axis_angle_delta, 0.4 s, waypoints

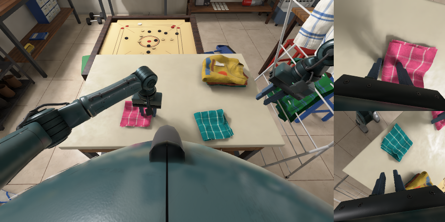R 441 -335 941, 9 32 -94, 45 83 33, 22. L 478 81 794, 0 6 -100, 6 100 6, 41. Base. Head 0 55. Camera 101 0 1353, 57 0 -82, 0 -100 0

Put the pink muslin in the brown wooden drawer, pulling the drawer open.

right position: 0.0 0.0 0.0; rotation: 0.15 0.99 0.01 0.1
left position: 0.0 0.0 -0.4; rotation: -0.86 -0.49 -0.13 0.1; gripper: 3.5
base: 0.0 0.0 0.0
